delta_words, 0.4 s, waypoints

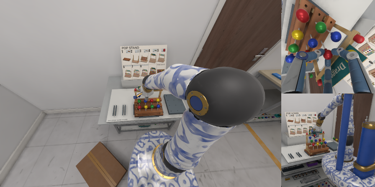R 38 546 456, -3 89 45, -6 -45 89, 21, tips 0 -19 145, 16 9 146, -16 8 146. Base. Camera 738, 0 77 64, 100 0 0

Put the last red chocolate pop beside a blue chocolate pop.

R left 1 down 8 tipnear 1 close 15t500507497i490493495m511494495 B500500500
